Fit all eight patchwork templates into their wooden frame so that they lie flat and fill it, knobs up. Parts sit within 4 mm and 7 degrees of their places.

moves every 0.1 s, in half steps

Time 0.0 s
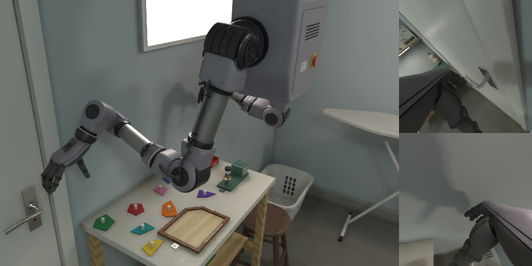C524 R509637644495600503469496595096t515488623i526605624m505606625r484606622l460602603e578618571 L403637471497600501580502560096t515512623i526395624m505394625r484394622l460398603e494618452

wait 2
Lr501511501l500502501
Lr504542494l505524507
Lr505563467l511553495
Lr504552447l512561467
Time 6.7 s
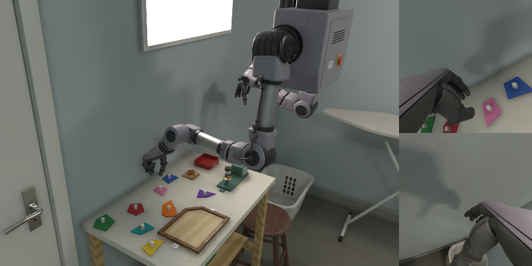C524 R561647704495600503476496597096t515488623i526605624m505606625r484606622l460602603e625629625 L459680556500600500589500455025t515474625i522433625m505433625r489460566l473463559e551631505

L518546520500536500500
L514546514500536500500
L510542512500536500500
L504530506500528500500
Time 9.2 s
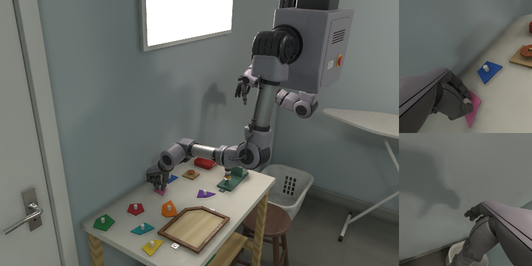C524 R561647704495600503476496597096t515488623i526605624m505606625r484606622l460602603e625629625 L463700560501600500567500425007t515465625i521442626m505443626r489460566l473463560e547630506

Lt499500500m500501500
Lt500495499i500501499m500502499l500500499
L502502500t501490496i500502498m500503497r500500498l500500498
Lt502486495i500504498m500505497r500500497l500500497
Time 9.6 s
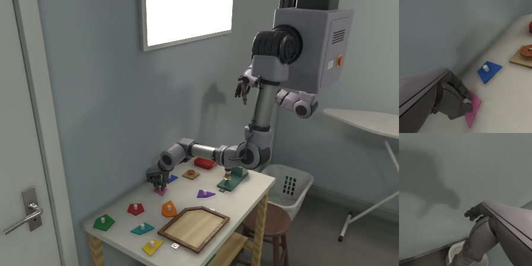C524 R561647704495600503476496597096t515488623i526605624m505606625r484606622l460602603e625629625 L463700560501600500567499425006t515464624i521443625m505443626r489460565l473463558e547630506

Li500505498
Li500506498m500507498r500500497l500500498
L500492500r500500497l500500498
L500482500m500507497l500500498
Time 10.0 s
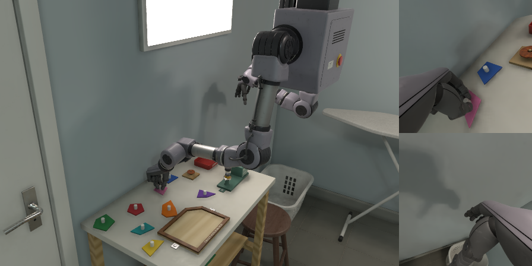C524 R561647704495600503476496597096t515488623i526605624m505606625r484606622l460602603e625629625 L463698560501600500567500425005t515463624i521443625m505444626r489460561l473463556e547630506

L500470500r500500497l500500498
L500462500
L500462500m500506497r500499497l500499498
L498472500
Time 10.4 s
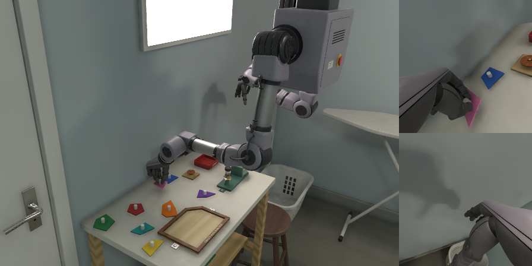C524 R561647704495600503476496597096t515488623i526605624m505606625r484606622l460602603e625629625 L463691560501600500567500426005t515463624i521443625m505444626r488459558l473462553e548630504

L500486500
L500496500t500489497r500499498l500499498
hold
hold
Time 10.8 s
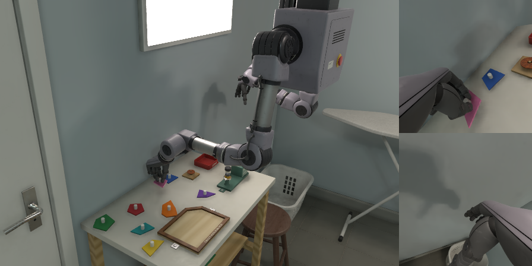C524 R561647704495600503476496597096t515488623i526605624m505606625r484606622l460602603e625629625 L463690560501600500567500426005t515463624i521443625m505444626r488458556l472461551e548630503

hold
hold
L500500498500492500500
L500500494500484500500
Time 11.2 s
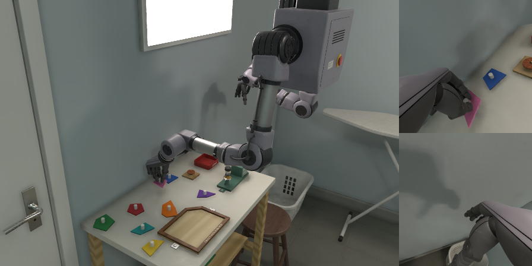C524 R561647704495600503476496597096t515488623i526605624m505606625r484606622l460602603e625629625 L463690560501600500570499428005t515463624i521443625m505444626r488458556l472461551e548630504

L504500486500476500500
L508500474500468502500
L513500460500464502500
L515500446500464500500
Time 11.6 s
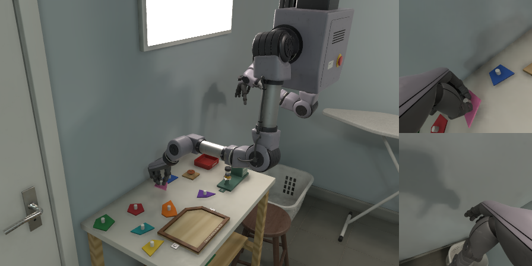C524 R561647704495600503476496597096t515488623i526605624m505606625r484606622l460602603e625629625 L465690553500600500585500447005t515463624i521443625m505444626r488458556l472461551e554630502

L517500434500462500500
L519500428500464500500
L521500424500464500500
L521500422500464502500
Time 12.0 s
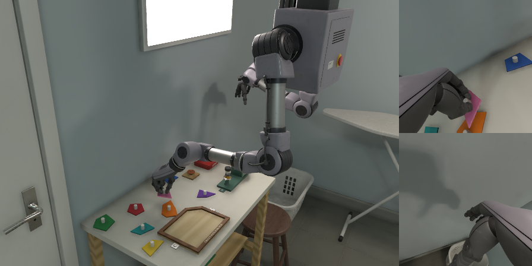C524 R561647704495600503476496597096t515488623i526605624m505606625r484606622l460602603e625629626 L469690537500600501596500473005t515463624i521443625m505444626r488458556l472461551e561628491

L521502424500464502500
L521502424500464500500
L521500424498462500500
L521500422498462500500
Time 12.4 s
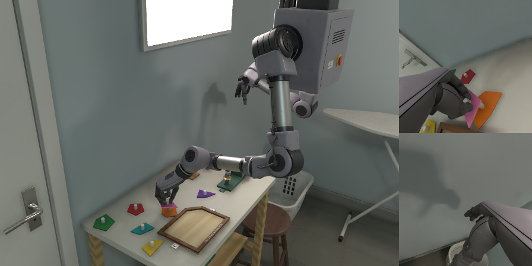C524 R561647704495600503476496597096t515488623i526605624m505606625r484606622l460602603e625629626 L474690520499600500600501501005t515463624i521443625m505444626r488458556l472461551e566623480

L521500424500464500500
L519500424500464500500
L519500428500462500500
L519500434500462500500
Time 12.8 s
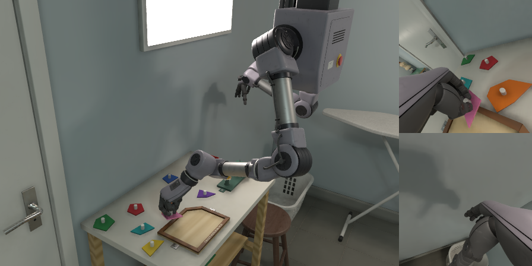C524 R561647704495600503476496597096t515488623i526605624m505606625r484606622l460602603e625629626 L478690504499600501596501528005t515463624i521443625m505444626r488458556l472461551e568617469

L517502442498464500500t502488496r500499500l500499500
L511506454498464500500
L509516470500464500500
L504524486500470500500
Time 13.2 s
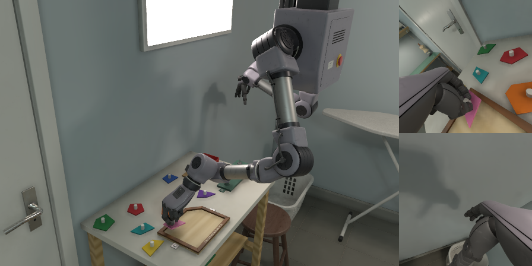C524 R561647704495600503476496597096t515488623i526605624m505606625r484606622l460602603e625629625 L480692495499600500585501553005t515463624i521443625m505444626r488457556l472460551e568615467

L502524494498482500500
L500516500498494500500
L500510500
L500502500
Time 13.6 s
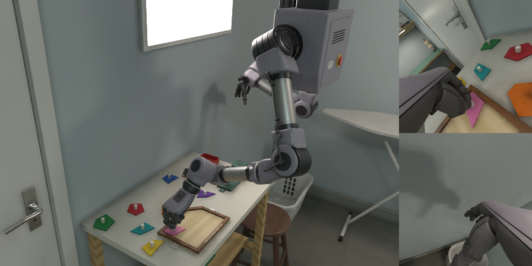C524 R561647704495600503476496597096t515488623i526605624m505606625r484606622l460602603e625629625 L481695494499600499582501557000t516457622i521446624m505449623r488457556l472460551e568617470

Lt500495498
hold
Lt500497499m500501500
Lt499507502i500500501m500500502r500503510l501502508
Lt499510502i501494501m500491502
L500496500t499512502i501491501m500488502l501502506
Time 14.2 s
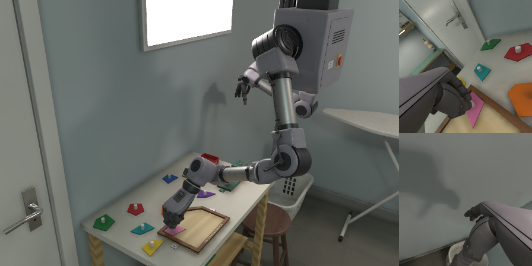C524 R561647704495600503476496597096t515488623i526605624m505606625r484606622l460602603e625629625 L481695494499600499582501557000t515461623i521445625m505447625r489460563l473462557e568617470

L500490500502500498500t500515501i501487500m500485500l500500502
L498480502t500509500i501491500m500491500l500500501
L498480502i500495500
L500488502i500499500
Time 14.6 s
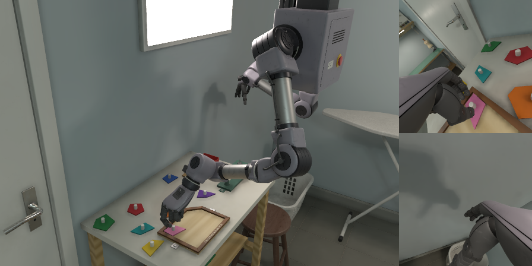C524 R561647704495600503476496597096t515488623i526605624m505606625r484606622l460602603e625629625 L480691495500600500582500557025t515474624i522433625m505433625r489460566l473462559e567616468

L500494500t500499500
hold
hold
hold
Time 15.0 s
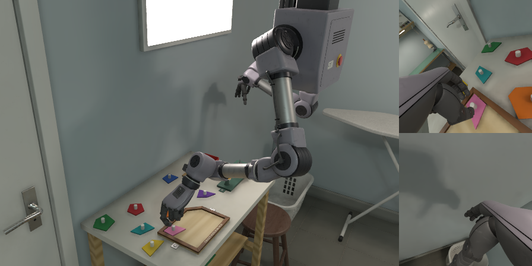C524 R561647704495600503476496597096t515488623i526605624m505606625r484606622l460602603e625629625 L480691495500600500582500557025t515473624i522433625m505433625r489460566l473462560e567616468

L502512500500500498500
L502522500t500499500i500501500m500502500
L500526500t500498500m500501500
L500526500t501493499i500503500m500503499r500499498l500500498
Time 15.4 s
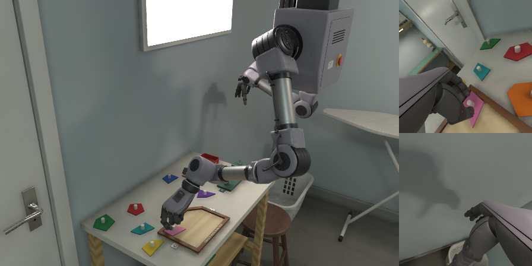C524 R561647704495600503476496597096t515488623i526605624m505606625r484606622l460602603e625629625 L480695495501600500582499557022t515471624i522434625m505434625r489460566l473462559e567617470

L500520502t500498500i500502500m500502500r500500501l500501500
L500512500i500501500m500501500r500500501l500500501
L500506500t500496499i500502499m500503499r500500499l500499500
Lt500501500i500499500m500499500r500499500l500499500
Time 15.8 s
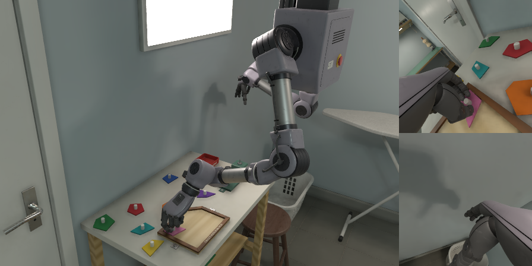C524 R561647704495600503476496597096t515488623i526605624m505606625r484606622l460602603e625629625 L481698495501600500582499557016t515468624i522436625m505437624r489460565l473462559e567618472

Lt500497500i500501500m500501500r500500499
Lt500502501i500499501r500500501l500501501
Lt500498501i500503501m500504501
Lt500496500i500504500
Lt500495500i499506500m500505500
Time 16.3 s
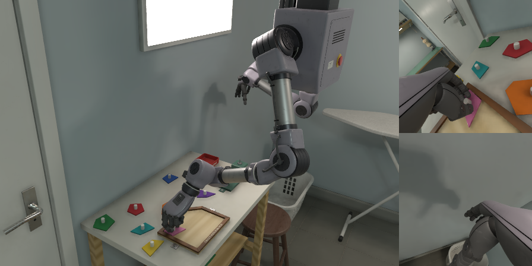C524 R561647704495600503476496597096t515488623i526605624m505606625r484606622l460602603e625629625 L481698495501600500582499557011t515465624i522439626m505440626r489460566l473463560e567618472

Lt500495500i499506500m500506500
Lt500496500i499505500m500506500
Lt500499499i500502499m500501499
Lt500494498i500503499m500502498l500500499
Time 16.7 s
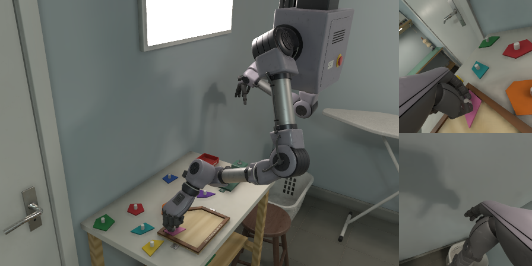C524 R561647704495600503476496597096t515488623i526605624m505606625r484606622l460602603e625629625 L480698495501600500582499557007t515465625i521442626m505443626r489460566l473463560e567618472

Lt501489496i500504498m500503497r500500497l500500497
Lt501487496i500505498m500505498
Li500506498m500505498r500500497
Lr500500497l500500498
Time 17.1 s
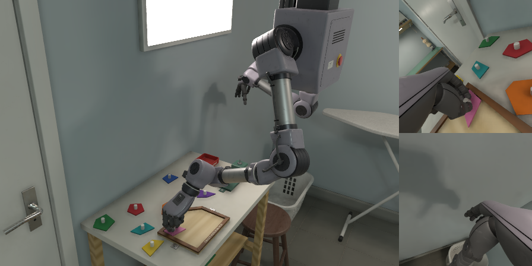C524 R561647704495600503476496597096t515488623i526605624m505606625r484606622l460602603e625629625 L481698495501600500582499557005t515462624i521442625m505443625r489460563l473463557e567618472

Ll500500498
L500494500r500500497l500500498
L500488500r500499497l500500498
L500486498
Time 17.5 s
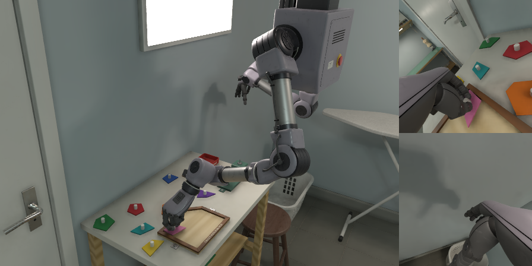C524 R561647704495600503476496597096t515488623i526605624m505606625r484606622l460602603e625629625 L481696495501600500582499557005t515462624i521442625m505443625r488459559l473463554e567618471

L500486500r500499497l500499498
L500492500
hold
Lr500499499l500499498
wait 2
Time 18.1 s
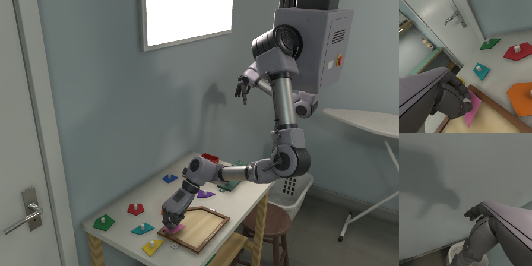C524 R561647704495600503476496597096t515488623i526605624m505606625r484606622l460602603e625629625 L481695495501600500582499557005t515462624i521442625m505443625r488458556l473461552e567617470

L500500500498496502500
L500500500498494502500l500499499
L502500500498494502500
L502500498498494504500
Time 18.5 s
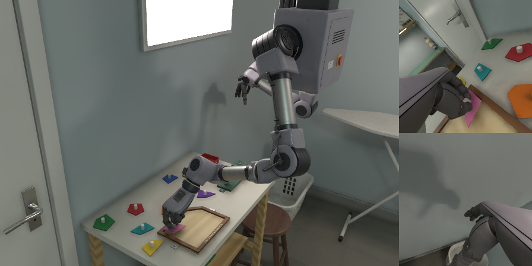C524 R561647704495600503476496597096t515488623i526605624m505606625r484606622l460602603e625629625 L481695495500600499580501560005t515462624i521442625m505443625r488457556l472460551e568618472

hold
L500502500500498500500
hold
hold
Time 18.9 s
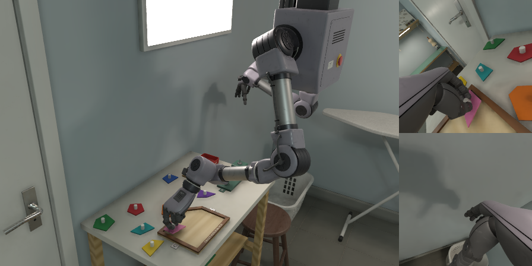C524 R561647704495600503476496597096t515488623i526605624m505606625r484606622l460602603e625629625 L481695495498600499579502562005t515462624i521442625m505443625r488457556l472460550e568618472

L502506502498500500500
L502510502
L500512502
L498510498
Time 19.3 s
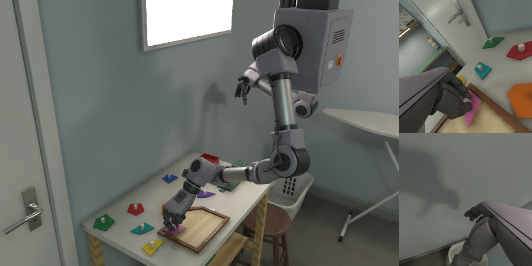C524 R561647704495600503476496597096t515488623i526605624m505606625r484606622l460602603e625629625 L481697495498600498579503561005t515462624i521442625m505443625r488457556l472460550e568619474

L496506498
L494502500
L494502500
L496502498t502492497i500505498m500504498
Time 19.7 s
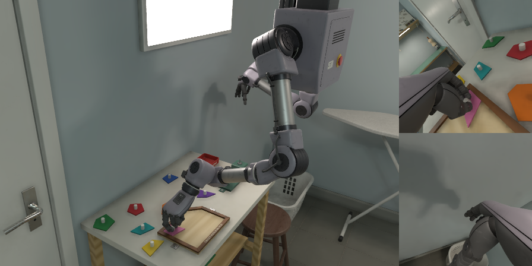C524 R561647704495600503476496597096t515488623i526605624m505606625r484606622l460602603e625629625 L480698495498600498579503561005t515462624i521442625m505443625r488457556l472460550e567620474

Lt501497499i500502499m500502499
Lt500501500i500499500m500499500
hold
Li500499500m500499500
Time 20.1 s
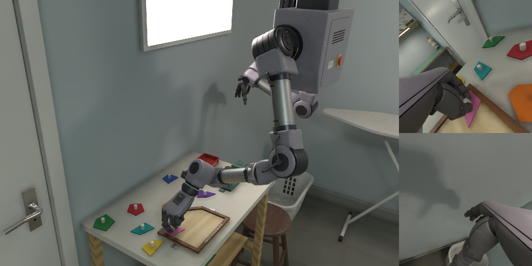C524 R561647704495600503476496597096t515488623i526605624m505606625r484606622l460602603e625629625 L480698494498600498579503561008t515464624i522441625m505441625r488457556l472460550e567620474

Lt500501500i500499500m500499500
Lt500503500i500496500m500496500
Lt500507500i501494500m500493500r500501503l500501503
Lt500506500i500495500m500495500r500501505l500501504
Lt500504500i500498500r500501505l500501505
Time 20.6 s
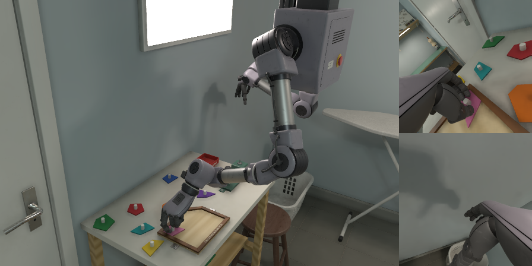C524 R561647704495600503476496597096t515488623i526605624m505606625r484606622l460602603e625629625 L480698494498600498579503561020t515470624i522435625m505435625r488459560l473461553e567620474

Lt500501500r500501506l500501505
Lr500501505l500501504
Lr500501504l500501504
hold
hold
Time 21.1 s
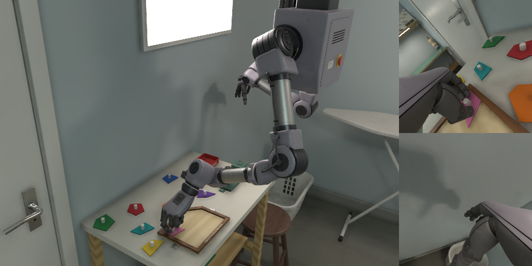C524 R561647704495600503476496597096t515488623i526605624m505606625r484606622l460602603e625629625 L480698494498600498579503561020t515471624i522436625m505435625r489460566l473462559e567620474

L500490500t500503500i500498500m500498500
L500478502500502500500
L500466502500512500500t500502500i500498500
L502460504500520500500
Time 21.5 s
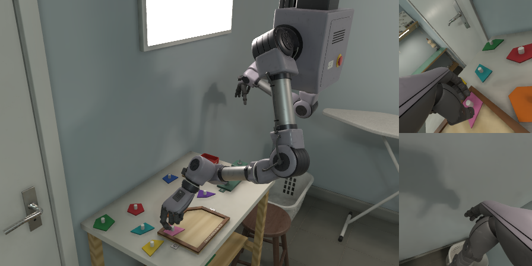C524 R561647704495600503476496597096t515488623i526605624m505606625r484606622l460602603e625629625 L480694495498600498581503558025t515473624i522434625m505433625r489460566l473462560e568618471

L506470510500530500500
L510488518500536500500
L516496528500538500500
L519500536500538500500
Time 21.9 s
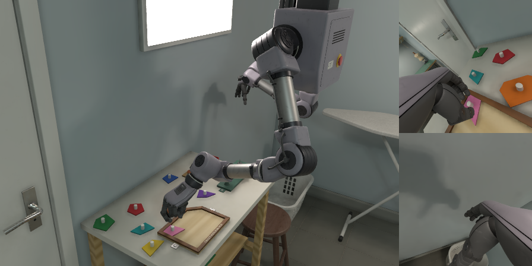C524 R561647704495600503476496597096t515488623i526605624m505606625r484606622l460602603e625629626 L482689499498600498593503536025t515473624i522433625m505433625r489460566l473462560e571614466

L521500542502536498500
L523500544502536498500
L523500544500538500500
L523500544500536500500
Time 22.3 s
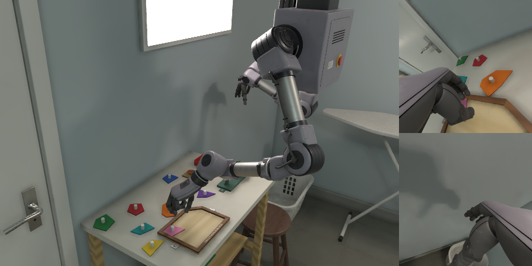C524 R561647704495600503476496597096t515488623i526605624m505606625r484606622l460602603e625629625 L487689508498600498600502508025t515473624i522433625m505433625r489460566l473462560e577614469

L523500544502536500500
L523500544502538498500
L523500544500538498500
L521500546500536500500
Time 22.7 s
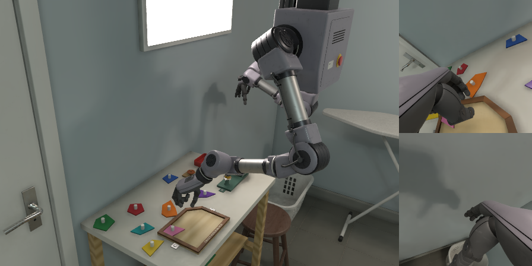C524 R561647704495600503476496597096t515488623i526605624m505606625r484606622l460602603e625629625 L492689518498600499598502480025t515473624i522433625m505433625r489460566l473462560e582615472

L523500546502536500500
L523500546502538498500
L523500544500538498500
L523500546500538500500
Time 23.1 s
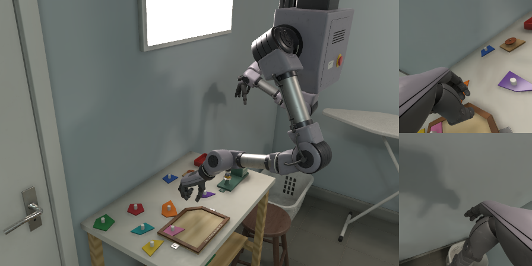C524 R561647704495600503476496597096t515488623i526605624m505606625r484606622l460602603e625629625 L497689528498600500588501453025t515473624i522433625m505433625r489460566l473462560e585616477

L523500544500538500500
L523500546500538498500
L521500546500538498500
L523500546500538498500
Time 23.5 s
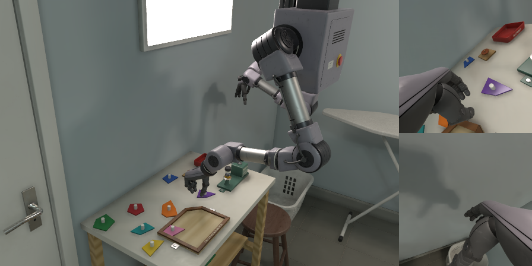C524 R561647704495600503476496597096t515488623i526605624m505606625r484606622l460602603e625629625 L502690539499600500572501431025t515473624i522433625m505433625r489460566l473462560e587618483

L523498544500538500500
L521500542500538500500
L519500538500538498500
L517500536500538498500
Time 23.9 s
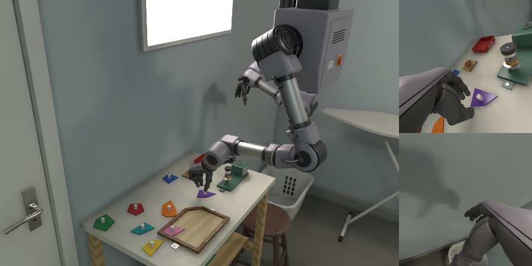C524 R561647704495600503476496597096t515488623i526605624m505606625r484606622l460602603e625629625 L507689548499600500549500413025t515473624i522433625m505433625r489460566l473462560e586621488

L514506528500536498500
L510512520500536498500
L506514510500530500500
L502512502500520500500
